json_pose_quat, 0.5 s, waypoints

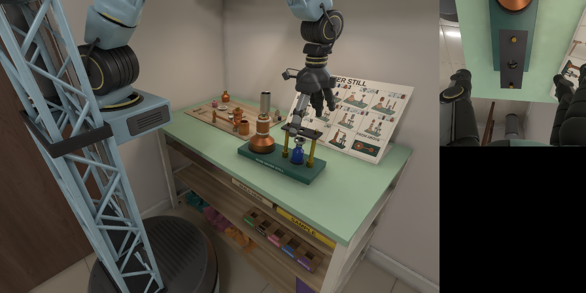R 490 -432 954, 2 0 -100, 100 -2 2, 152, tips 0 -91 177, 30 118 162, 0 89 179, -30 121 160. Base. Camera -203 -708 1285, 60 61 -52, 69 -73 -5
{"arm": {"position": [0.490, -0.432, 0.954], "rotation": [0.008, 0.714, 0.700, 0.006], "gripper": 0.152, "thumb": [0.000, -0.091, 0.177], "index": [0.030, 0.118, 0.162], "middle": [0.000, 0.089, 0.179], "ring": [-0.030, 0.121, 0.160]}, "base": [0.000, 0.000, 0.000]}

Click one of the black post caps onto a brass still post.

{"arm": {"position": [0.499, -0.397, 0.963], "rotation": [0.005, 0.714, 0.700, 0.009], "gripper": 0.142, "thumb": [0.000, -0.083, 0.176], "index": [0.030, 0.125, 0.157], "middle": [0.000, 0.080, 0.178], "ring": [-0.030, 0.124, 0.158]}}
